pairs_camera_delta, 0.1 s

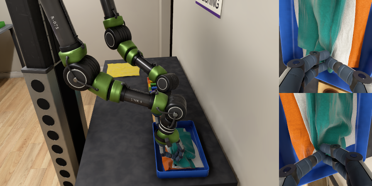R 147 252 907, 39 79 48, 92 -35 -17, 0, tips 0 -9 143, 12 -1 146, -12 1 145. L 140 157 1069, 39 78 48, -92 36 17, 0, tips 0 8 144, 12 -1 146, -12 -1 146. Base. Camera 737, -5 -86 -50

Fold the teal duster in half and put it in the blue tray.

R: position x=-14 y=+9 z=+3 rotation rx=-0.5 ry=-0.2 rz=+0.4 thumb thumb_x=+0 thumb_y=+24 thumb_z=-14 index index_x=+0 index_y=-20 index_z=-12 middle middle_x=+0 middle_y=-20 middle_z=-12 | L: position x=-14 y=+9 z=+4 rotation rx=+0.0 ry=-0.2 rz=+0.4 thumb thumb_x=+0 thumb_y=-27 thumb_z=-17 index index_x=+0 index_y=+22 index_z=-13 middle middle_x=+0 middle_y=+22 middle_z=-12 | base forward=+0 left=+0 turn_left=+0.0
